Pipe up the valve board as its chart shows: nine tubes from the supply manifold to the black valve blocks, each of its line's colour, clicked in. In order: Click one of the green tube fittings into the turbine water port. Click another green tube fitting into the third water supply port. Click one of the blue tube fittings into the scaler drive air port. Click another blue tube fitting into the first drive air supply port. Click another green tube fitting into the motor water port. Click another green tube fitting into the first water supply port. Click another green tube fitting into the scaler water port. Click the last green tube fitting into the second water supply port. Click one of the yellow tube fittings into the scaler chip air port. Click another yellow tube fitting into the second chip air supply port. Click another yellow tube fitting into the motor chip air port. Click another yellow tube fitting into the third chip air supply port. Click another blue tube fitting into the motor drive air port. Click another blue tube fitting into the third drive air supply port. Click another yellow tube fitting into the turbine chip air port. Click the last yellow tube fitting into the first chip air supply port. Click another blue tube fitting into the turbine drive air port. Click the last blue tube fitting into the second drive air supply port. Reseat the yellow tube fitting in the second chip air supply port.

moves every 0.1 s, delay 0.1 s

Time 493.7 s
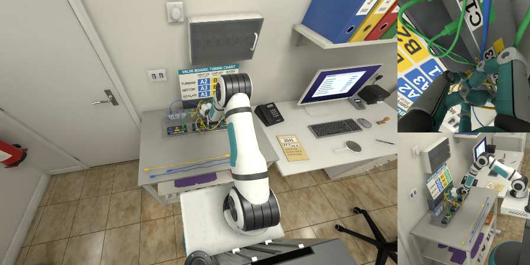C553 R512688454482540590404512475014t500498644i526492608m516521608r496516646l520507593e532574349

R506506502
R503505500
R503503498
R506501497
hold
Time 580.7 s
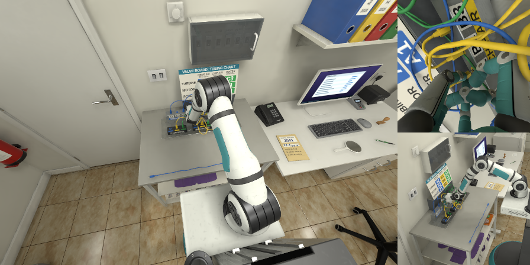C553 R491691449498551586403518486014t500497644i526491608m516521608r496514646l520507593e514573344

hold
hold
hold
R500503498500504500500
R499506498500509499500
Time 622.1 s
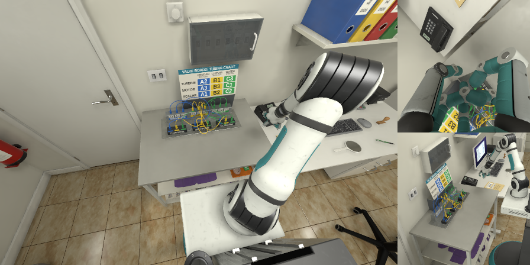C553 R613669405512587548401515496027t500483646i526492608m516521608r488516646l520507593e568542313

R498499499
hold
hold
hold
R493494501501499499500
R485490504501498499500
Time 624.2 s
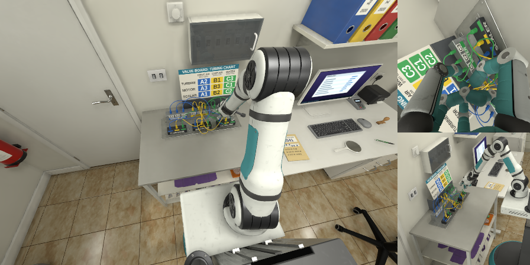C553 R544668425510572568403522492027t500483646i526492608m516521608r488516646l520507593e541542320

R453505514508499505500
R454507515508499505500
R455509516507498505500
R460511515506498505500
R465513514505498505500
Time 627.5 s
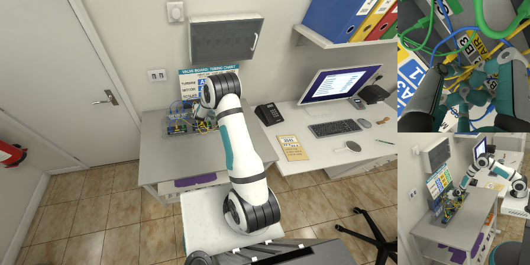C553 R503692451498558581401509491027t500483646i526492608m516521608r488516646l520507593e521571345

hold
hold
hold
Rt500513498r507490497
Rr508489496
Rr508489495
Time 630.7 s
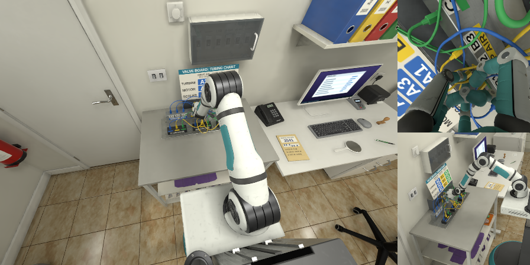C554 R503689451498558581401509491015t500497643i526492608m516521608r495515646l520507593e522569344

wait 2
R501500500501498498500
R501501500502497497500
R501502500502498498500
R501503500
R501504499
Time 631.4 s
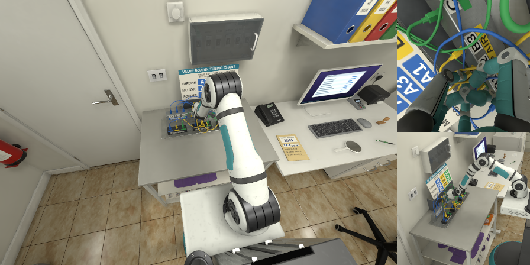C554 R503690452497556583401512488015t500497643i526492608m516521608r495515646l520507593e522571345

R501504499
hold
hold
hold
R500502499500504499500
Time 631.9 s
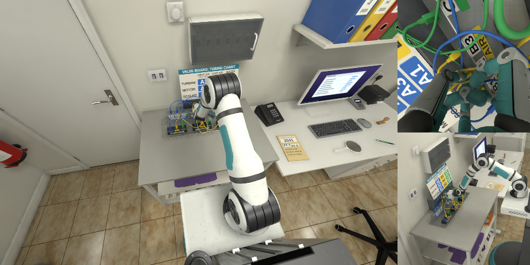C553 R503691452497556583401512489015t500497643i526492608m516521608r495515646l520507593e522572346

R499504498500508499500
R498506498499510498500
R498507498499509497500
R499507498499501497500
R502507498499492498500t500499501
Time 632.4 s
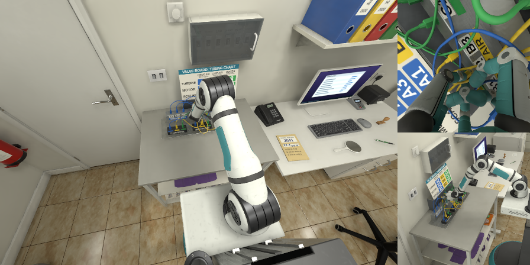C553 R502693452510556583401516501015t500497643i526492608m516521608r494515647l520507593e517574346

R504507499499487499500t500501499
R505506499499486499500t500503497
R504504499499486499500t500510492
R504504499499488499500t500514490
R502504499499497499500t500518487
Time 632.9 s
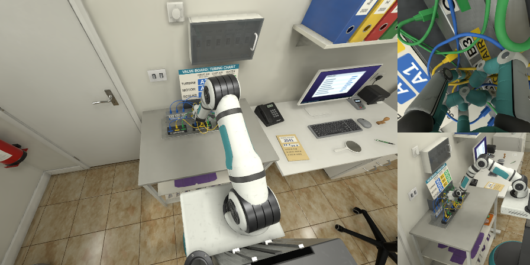C553 R503694452492556583404519478015t500492645i526492608m516521608r492509645l520507593e523573347

R499504499500508500500
R498505498500513499500
R498505497499513499500
R499505497498508500500
hold
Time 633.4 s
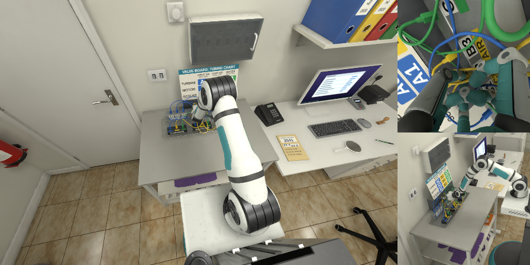C553 R502694452504555583402520491015t500494645i526492608m516521608r492511645l520507593e519575347

hold
R500505499499506500500
R500505499499510500500
R501504498499502500500
R503504498499492500500
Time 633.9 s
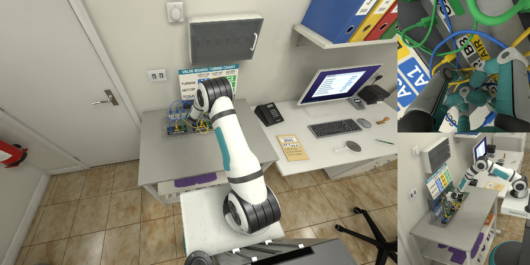C553 R502694452512555583402520501015t500494644i526491608m516521608r492511645l520507593e516576346

R504504499499488500500
R505504499499487500500
R504504499499486500500
R504504499499488500500
R502504498499497500500
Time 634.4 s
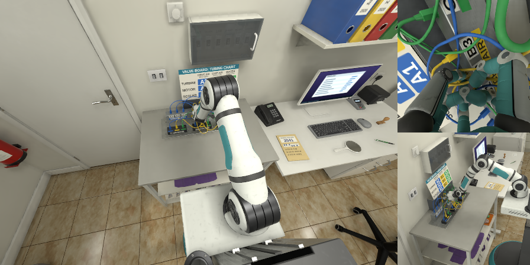C553 R503694452493555583404520479015t500494644i526492608m516521608r492511646l520507593e523574348

R500504498499507500500
R498504498499513500500
R498504498499513500500
R499504498498508500500
R501504498
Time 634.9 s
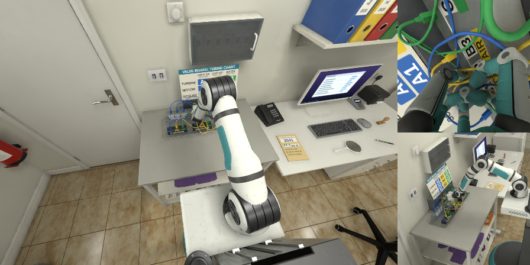C553 R502694452505555583402520492015t500494644i526491608m516521608r493511645l520507593e518575347

R502504498499501500500
hold
hold
R502502498499500502500
R502500498499500503500
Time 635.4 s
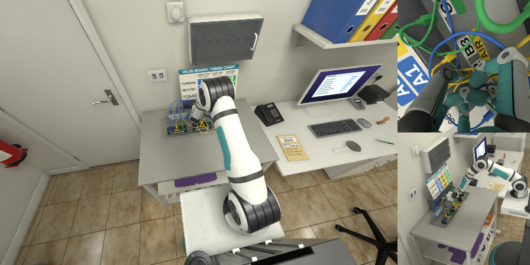C553 R502694452506555583402520494015t500494644i526491608m516521608r493511645l520507593e518575347

hold
R502500498
hold
hold
Rt500493500r498502499
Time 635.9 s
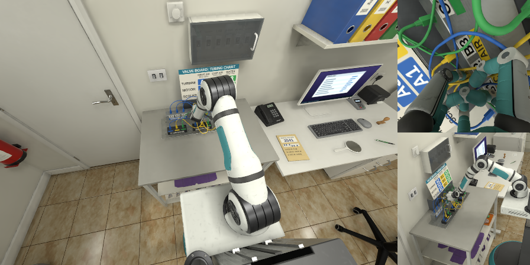C553 R503694452504556583402517493015t500494644i526491608m516521608r493512646l520507593e519574346

Rt500488499r495507500
Rt500487500
Rt500487500r495508500
Rt500496502r498503501
Rt500501502r500500501
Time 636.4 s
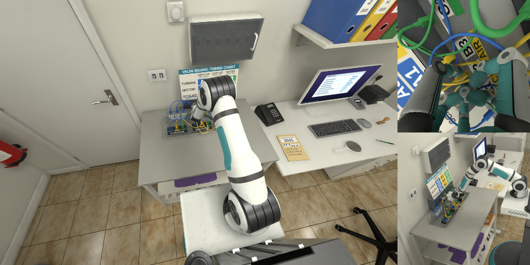C554 R503695451505556583402518493028t500482644i526492608m516521608r488517645l520507593e519574346

Rr501498502
hold
hold
hold
Rt500499500
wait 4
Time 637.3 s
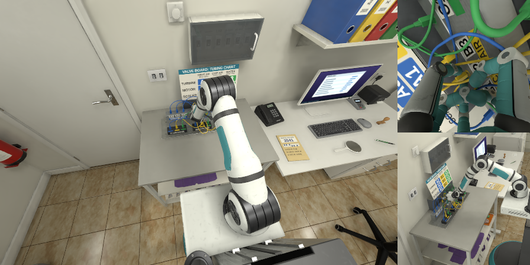C554 R503694451505556583402518493027t500482645i526492608m516521608r488517647l520507593e519574346

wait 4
R502495501499498500500
R504491502498496501500
R505489502497495501500
R504490502497495500500
R502494501498497500500
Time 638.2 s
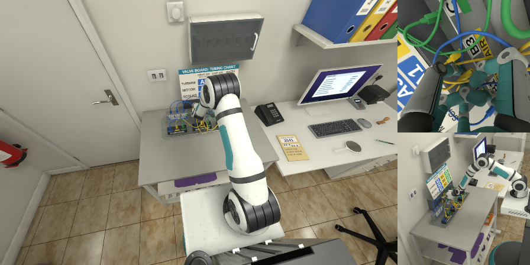C554 R503691452499559580402517486027t500482645i526492608m516521608r488516647l520507593e522571345

R502498500
hold
hold
Rt500509500r505493500
Rt500513499r507491497
Rr507490496
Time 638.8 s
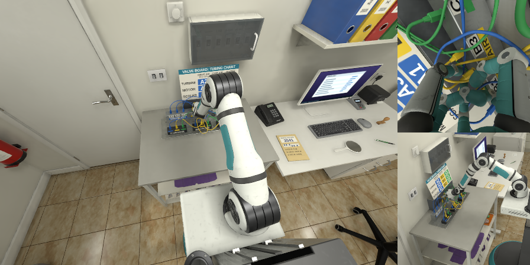C554 R504691453498560580403517485023t500486646i526492608m516521608r490514647l520507593e522570345

R501499499t500505500r509488493
Rt500506498r508488493
Rt500511493r508488492
Rt500515490
Rt500515489
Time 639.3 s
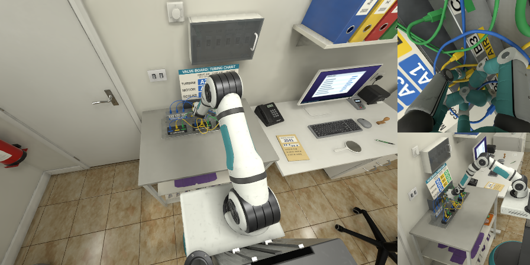C553 R504690453498560580403517485014t500493646i526492608m516521608r494510646l520507593e522570345

Rt500516489
Rt500516488
hold
hold
R500502499
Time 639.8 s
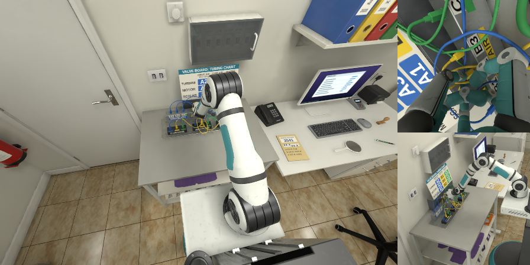C553 R504690453498560580403517485013t500497643i526492608m516521608r493512647l520507593e522570345

R499504498
R498506498500504500500
R498507498500506500500t500497502
R499508498499501500500
R501508498499494500500t500499501
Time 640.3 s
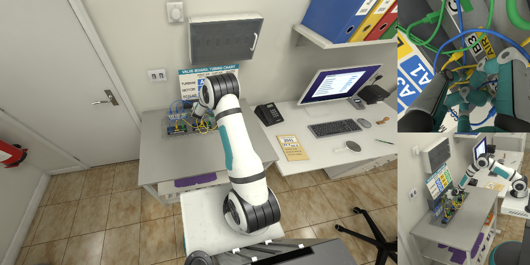C553 R503691453501559581402517489013t500494645i526492608m516521608r493509646l520507593e521572346

R502508498499491500500t500505497
R502508498498492500500t500510492
R502508498498495500500t500513490
hold
hold
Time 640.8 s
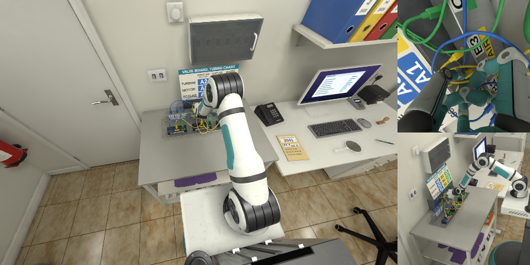C553 R503691453493559581404517479013t500493644i526492608m516521608r493508645l520507593e523571346

R499508497498503501500t500505499
R499509497498507501500t500508497
R498510497498510500500t500512495
R498510497498510500500t500515492
R499511498498502500500t500519488
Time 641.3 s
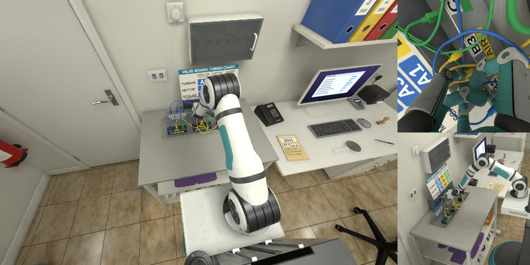C553 R503691453502559581402516490013t500494645i526492608m516521608r493509645l520507593e521572346

R501511498498493500500t500519486
hold
R500511498498497500500
Rt500497501
Rt500497499
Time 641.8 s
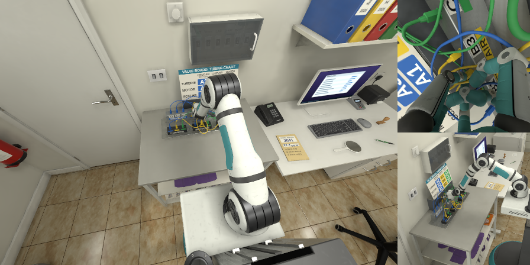C553 R503692453498559581403517485013t500497644i526492608m516521608r494512646l520507593e521572346

Rt500488505r498502499
Rt500484503r497508500
Rt500484502r499510500
Rt500484502r500511499
Rt500494501r498507501
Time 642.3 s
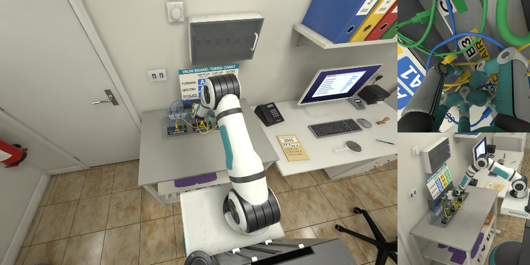C554 R503694452498560580403516485028t500480646i526492608m516521608r492517645l520507593e522573346

Rt500502500r497501502
Rt500507499r497497502
Rr498496501
Rt500503499r499497500
hold
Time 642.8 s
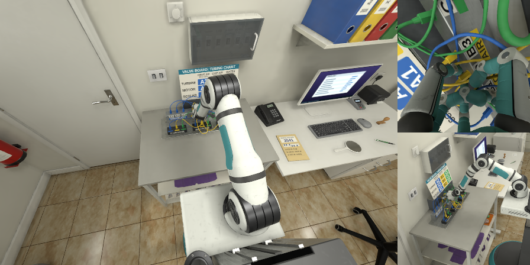C554 R503694452498560580403516485027t500483646i526492608m516521608r488517647l520507593e522573346

hold
R501493492t500501500
R501486485499499499500
R502479480498498498500
R505474476497498498500
R511470472496497497500
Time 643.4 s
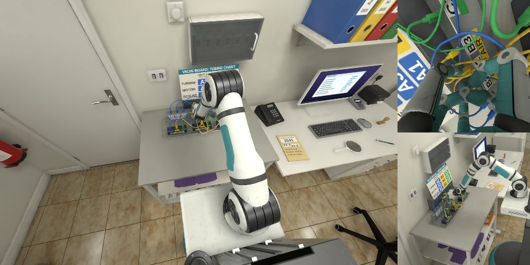C554 R503687445497562579403518483027t500483646i526492608m516521608r488517647l520507593e523563340

R518468471495498496500
R529471473495499496500t500500499
R539478477494500496500
R537487484495501497500
R520495493
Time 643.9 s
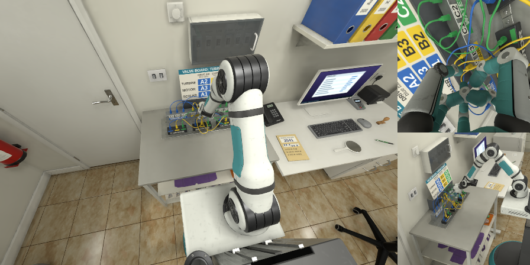C553 R518673432500569573405523478027t500483645i526492608m516521608r488517647l520507593e532548327

R505500499499501500500
R500500500
hold
hold
R512497495499500499500
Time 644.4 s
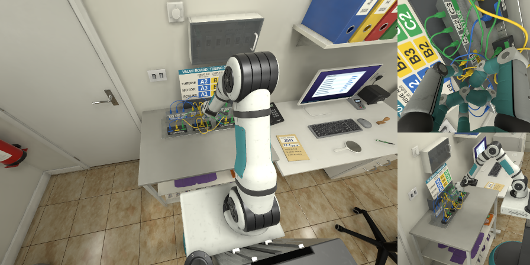C553 R520673431501570572405523479027t500483645i526492608m516521608r488517647l520507593e532547327

R527494490497501498500
R540493486495502498500
R547494484494502498500
R549496484493503498500
R550497486493503499500
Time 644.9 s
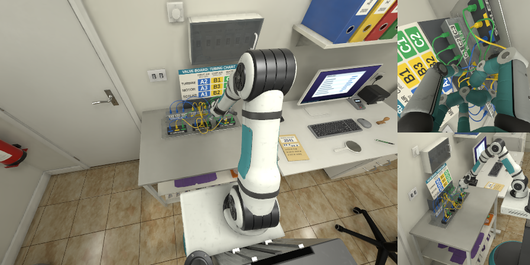C553 R538671425505575566405525479027t500483645i526492608m516521608r488517647l520507593e541542321

R550498486493503500500
R550498485494503500500
R551499484495503500500
R551499484495503501500
R551499484495504502500
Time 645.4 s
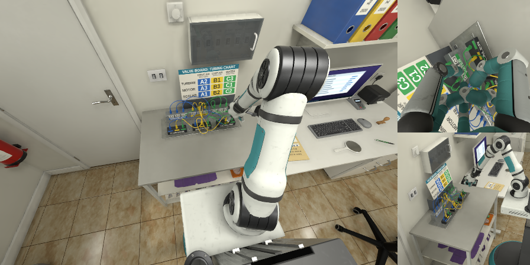C553 R563670419508582557405523481027t500483645i526492608m516521608r488517647l520507593e549540318

R551500484496504502500
R551500484497504502500
R550499484498505502500
R547499485498505502500
R543499487499504501500
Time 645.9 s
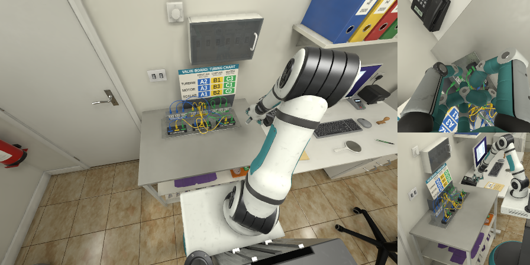C553 R590669411509586551402518487027t500483645i526492608m516521608r488517647l520507593e560540315

R538499488499504501500
R532499489499504501500
R525499491500504500500
R519499493500503500500
R512498495500502500500
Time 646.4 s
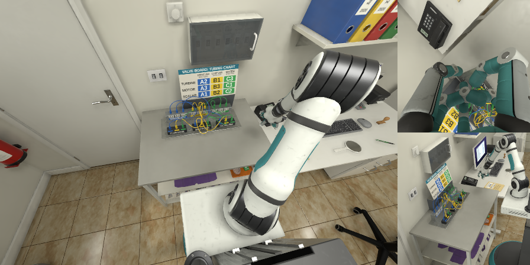C553 R611669405511587549401515495027t500483645i526492608m516521608r488517647l520507593e568542313

hold
R500499499
hold
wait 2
R499499499
R498499499
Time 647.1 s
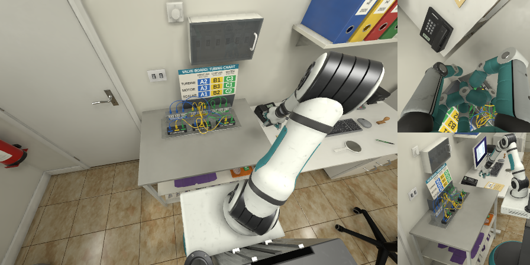C553 R613669405511587548401515496027t500483645i526492608m516521608r488517647l520507593e569542313

hold
hold
hold
hold
hold
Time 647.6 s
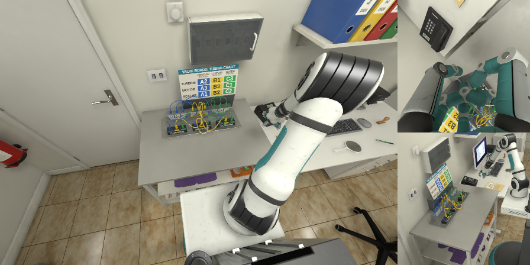C553 R613669405511587548401515496027t500483645i526492608m516521608r488517647l520507593e568542313

hold
hold
hold
hold
hold
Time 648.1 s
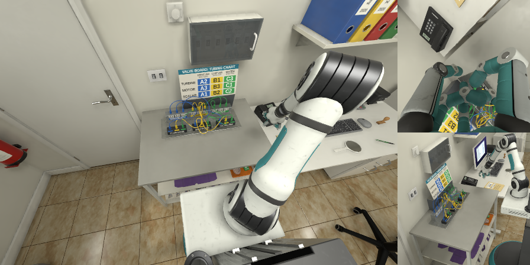C553 R613669405511587548401515496027t500483645i526492608m516521608r488517647l520507593e568542313

done
